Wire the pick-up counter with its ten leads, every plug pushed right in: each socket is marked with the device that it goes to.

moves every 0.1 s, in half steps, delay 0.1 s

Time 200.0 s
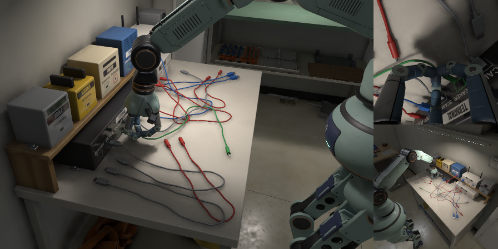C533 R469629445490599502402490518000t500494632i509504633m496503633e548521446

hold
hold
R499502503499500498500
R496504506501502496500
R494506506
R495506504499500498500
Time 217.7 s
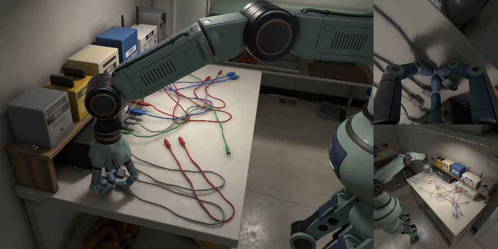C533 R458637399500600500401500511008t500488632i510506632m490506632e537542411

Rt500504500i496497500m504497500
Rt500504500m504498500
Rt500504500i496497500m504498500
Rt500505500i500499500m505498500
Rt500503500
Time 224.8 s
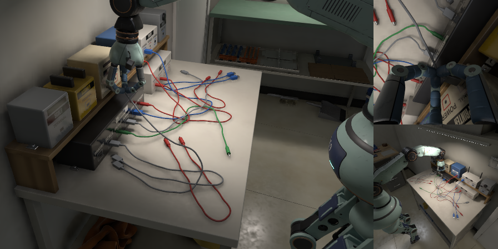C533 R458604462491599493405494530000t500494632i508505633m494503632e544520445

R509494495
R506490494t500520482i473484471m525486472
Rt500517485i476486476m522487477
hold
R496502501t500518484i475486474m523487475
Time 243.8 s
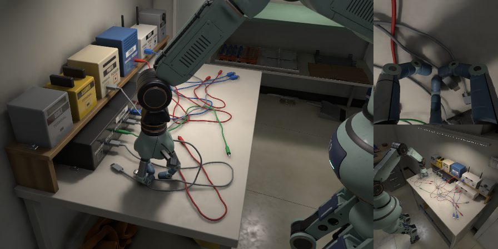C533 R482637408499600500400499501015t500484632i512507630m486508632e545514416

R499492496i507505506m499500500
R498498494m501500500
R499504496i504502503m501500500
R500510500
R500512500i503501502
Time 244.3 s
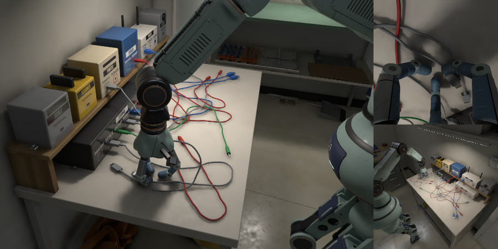C533 R482636407499600500400499501019t500483633i516510634m486508633e545514415

R500514500
Ri503501503
R503512501i503501504
hold
Ri503501505
R503510503i503500505
R503510509
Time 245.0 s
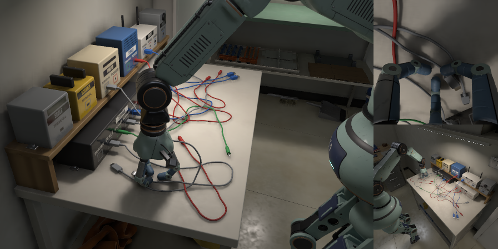C533 R481636406499600500400499501018t500483633i514509632m486508633e544514415

R505508513
R507510514
R507510514i501500504
R506502511i500500504
R505494507501498497500
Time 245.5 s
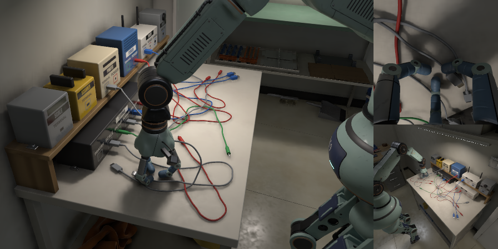C533 R482635409499600500400499501019t500483633i518509634m486508633e545513416

R502486506i498500502
R501482504i498499500
R501486502i497499499
Ri498499497
hold
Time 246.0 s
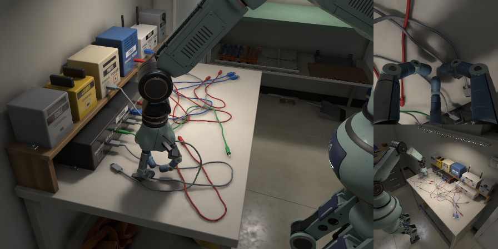C533 R482632409500600500400500500017t500483633i515508635m486508633e546511417

hold
R495500485500504500500t500499500i501501499m499501500
R489500474500508500500
R491504480
R498506494
R500514500
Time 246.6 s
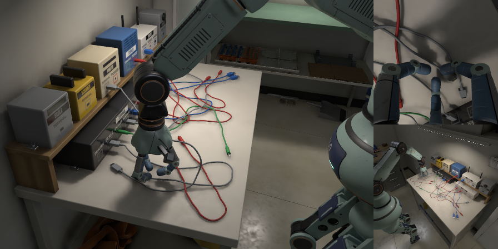C533 R481633406500600500400500504019t500482633i515509633m485509633e545513415

R500520500
R500522500
R500518500
R500512500
hold
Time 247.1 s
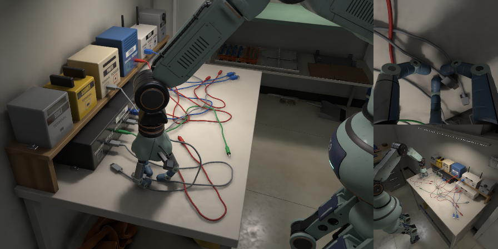C533 R481637406500600500400500504019t500482632i515509632m485509632e544516415

Rm499500500
hold
Rt500504501i496498501m504498501
hold
Rt500504501
Rt500504500i496497500m504497500
Rt500504500i496497500m504497500
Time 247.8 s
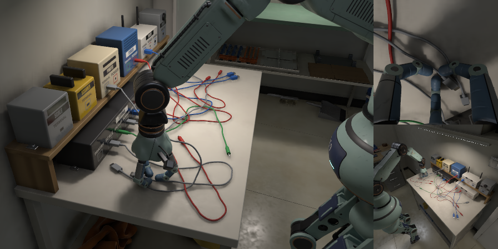C533 R481637406499600500400499504011t500487632i512507632m489507632e544516415

Rt500504500i496497500m504497500
Rt500504501i496497501m504498501
Rt500502501m504498501
R501508502t500499500i500499500m504498500
Rt500501499i499499499m501499499
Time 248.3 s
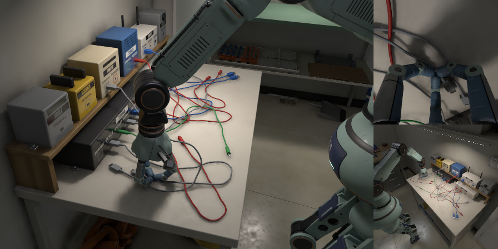C533 R480636406499600500400499504003t500490633i508505634m492504634e544515415

Rt500506496i492495494m507496494
Rt500511493i485492489m513493489
Rt500514490i481490484m518490484
Ri482490485
hold
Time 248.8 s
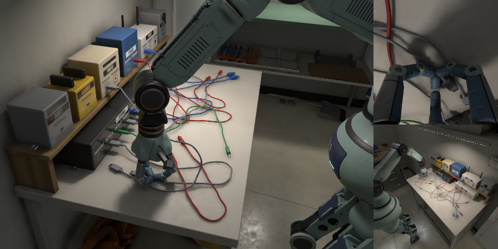C533 R480637406499600500400499504000t500492632i508504632m493503632e544516415

hold
Rm517491485
hold
hold
R502504499
R502500499
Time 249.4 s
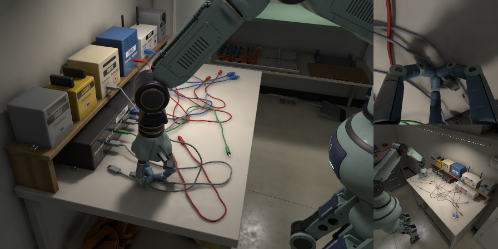C533 R480637406499600500400499504000t500492632i508504632m493503632e544516415

R503492501
R504482501
R504470501
R506466500
R504476499
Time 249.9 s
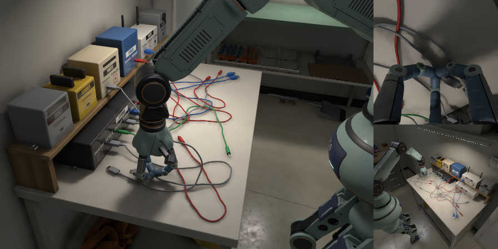C533 R482631406500600500400500504000t500492632i508504632m493503632e546511415

hold
hold
hold
R493492486500498500500
R484486468500494500500
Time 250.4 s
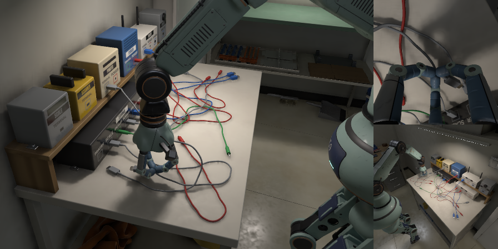C533 R481629405500600500400500503000t500492632i508504632m493503632e546511414

R477488449500492500500
R475494437500490500500
R477508442500492500500
R483522453500494500500
R490532474
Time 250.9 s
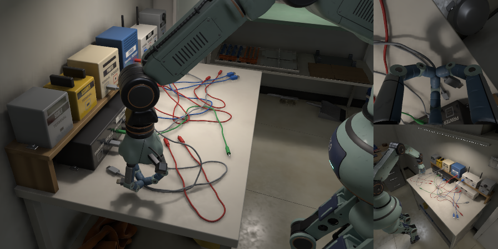C533 R475630390500600500400500496000t500492632i508504632m493503632e544518407

R497532492
R500526500
R501518502
R500508500
hold
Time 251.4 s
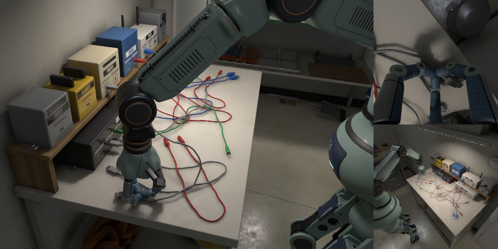C533 R475636389500600500400500495000t500492632i508504632m493503632e543522406

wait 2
Rt500510492i485492487m515492487
Rt500502496i494497493m506497493
Rt500492500i505503499m495504499
Rt500489501i509506500m490507500
Rt500488502i510507502m489508502
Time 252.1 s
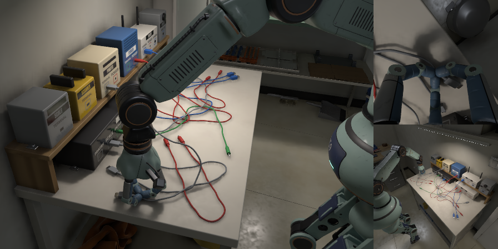C533 R475636389500600500400500495005t500488631i509504631m492504630e543522406

Rt500494501i506504502m493505502
Rt500499500m497501501
hold
hold
hold
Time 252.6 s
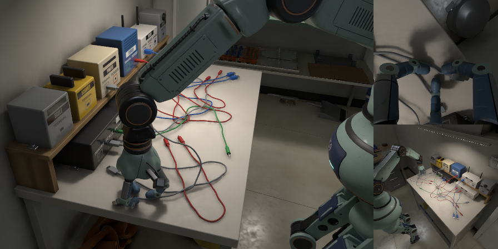C533 R475636389500600500400500495023t500481633i517510633m483509632e543522406

hold
hold
hold
hold
R500496500
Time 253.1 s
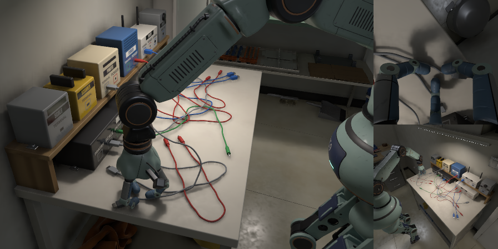C533 R475636389500600500400500495023t500481633i517510633m483509633e543522406

R500486500
R500470500
R500454500
R500458500
R500480500
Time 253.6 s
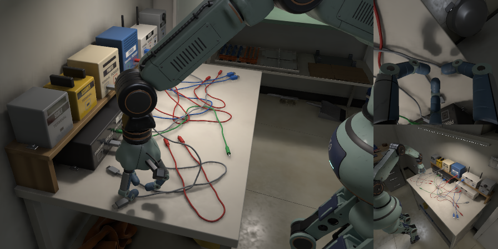C533 R475627389500600500400500495023t500481633i517510633m483509633e545517406

R500496500
hold
hold
R495500510500504500500
R490500525500510500500
R483498547500520500500
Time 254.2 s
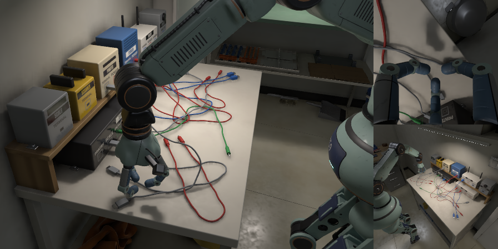C533 R474627391500600500400500497023t500481633i517510633m483509633e545517408

R476498564500528500500
R471498572500532500500
R470498575500532500500
R470496575500530500500
R471496568500528500500
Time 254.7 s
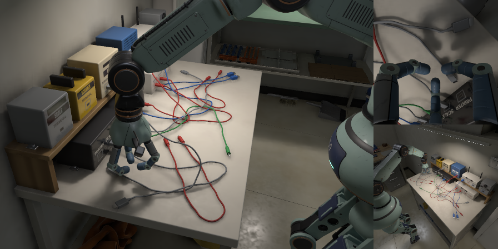C533 R467626409500600500403500524023t500481633i517510633m483509633e542521418

R482498549501522502500
R489500529501514502500
R496500512
hold
hold
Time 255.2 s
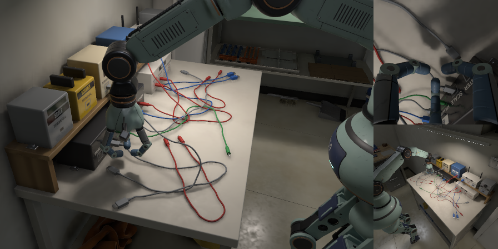C533 R464626419500600500407500538023t500481633i517510633m483509633e541523421

R497510486500498500500t500501500i499499500m501500500
R496520472
R496532459500496500500
R494536455500494500500
R497538467m501500500
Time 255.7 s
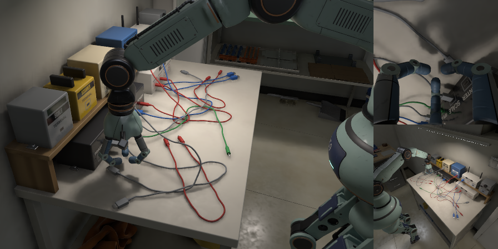C533 R463631412500600500407500536021t500482633i516509633m484509632e539529417

R498532484500498500500
R501524496
R500516500
hold
hold
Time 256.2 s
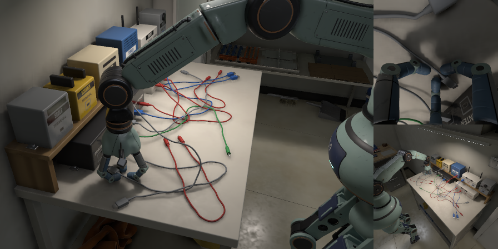C533 R462637409500600500406500534020t500482632i516508632m485509632e538533416

R500500500t500504501i496498501m504498501
R500494500
R500494500t500504500i496498500m504497500
Rt500505500i495498500m505497500
Rt500505500i495497500m505497500
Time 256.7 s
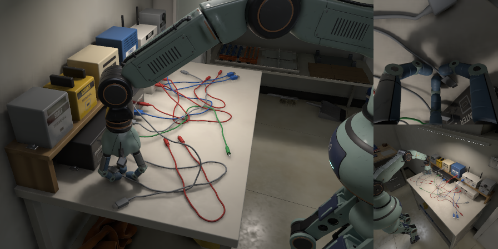C533 R462636409500600500406500534012t500486633i512507633m488507633e538532416

Rt500505500i495497500
Rt500505499i495496499m505497499
Rt500506499i494496498m505497499
R500498500t500506499i498498498m505497499
R500494500t500506499m505498500
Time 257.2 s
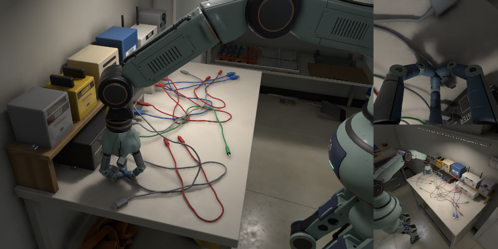C533 R462636409500600500406500534001t500492634i509506635m493503633e538532416

R504488499t500501498m506498499
R506482498t500504497i494496496m504498497
R509474497t500508494i489493492m509495492
R509470497t500510493i487493490m510495491
R506482498i488493491
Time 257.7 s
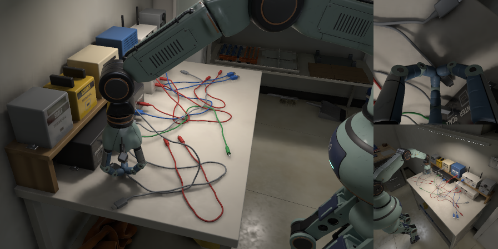C533 R464631408500600500406500534000t500493634i509506635m494502634e540526416

hold
Rt500509494
hold
hold
hold
hold
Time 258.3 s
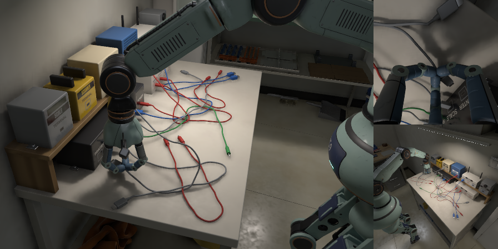C533 R464629408500600500406500534000t500493634i508506635m494503634e540526416

R503496501496496501500
R508490504492490503500t500512491i485490487m514492488
R516490509481478507500t500514489i482489484m517491485
R522492513472468510500m517491484
R527496516471464515500t500515488i481488482m519490483
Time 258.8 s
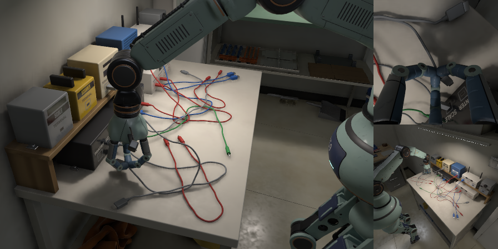C533 R467628409496599487402499519000t500494634i508505634m494503634e542519421

R531500516474466522500t500517486i478487478m522488479
R533502516480470526500t500519483i476485474m524487474
R531500514489474528500t500521480i474484469m526486470
R516504515496480525500t500521481i474484471m526486471
R500508517501486519500t500517485i478486477m523488477
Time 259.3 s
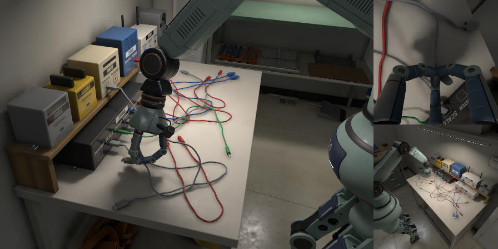C533 R474628413479593470403477495000t500494634i507505634m494503634e548508429

R477512513502492510500t500514489i482488483m519490484
R462514512t500513489i483489484m518491484
R465510510501500502500
R477506506
R490502502
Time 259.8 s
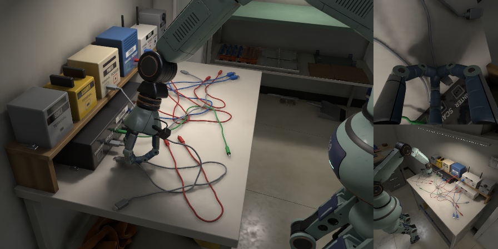C533 R467630416475592470404472492000t500494634i508505634m494503634e545513430

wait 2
R500500500
R498500501
R492500503501500502500
R487500505499502504500
R479500506498502507500
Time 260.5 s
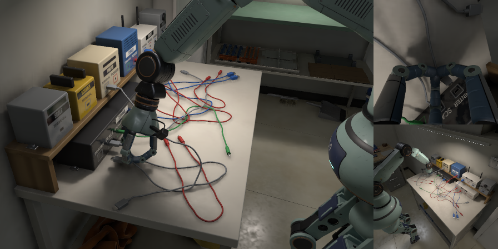C533 R465631416474592470405471492000t500494634i508505634m494503634e545514431

R473498508498502507500
R477500506500504506500
R484500504
R490500502
R492502503501500502500
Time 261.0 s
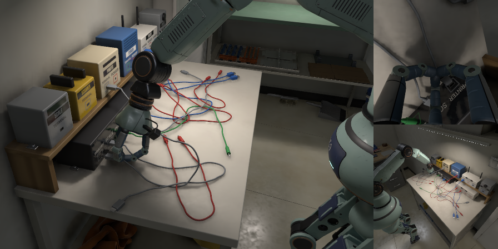C533 R460630418469590470406466494000t500494634i508505634m494503634e543517431

R492502503
R494502502
R494504502
R494504502m518491484
R494502502t500515488i481488482m519490483
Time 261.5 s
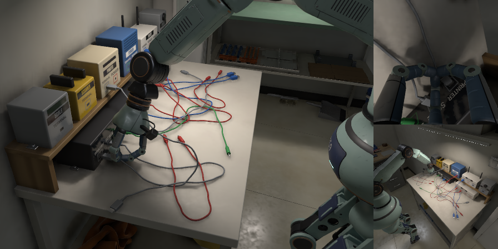C533 R458631418469590470406466494000t500494634i508505634m494502634e543518431

R494500502t500517485i478487477m522489478
R494500502t500519483i476485474m524487475
Rt500521480i474484469m526486470
Rt500523477i472483465m528485466
Rt500525475i470482461m530484462
